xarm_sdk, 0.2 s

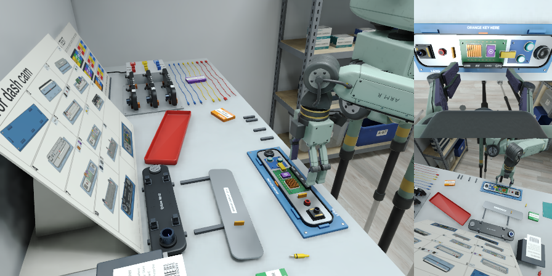R 507 153 51, 0 0 -100, 0 -100 0, 94. Base. Camera 888 676 507, -21 -83 -52, -97 25 -2
arm.set_servo_cartesian([506.6, 153.2, 50.9, 179.9, 0.1, -0.2])
arm.set_gripper_position(669)
base.move(0.0, 0.0, 0.0)

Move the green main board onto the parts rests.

arm.set_servo_cartesian([507.3, 153.0, 42.4, 179.9, 0.1, -0.2])
base.move(0.0, 0.1, 0.0)
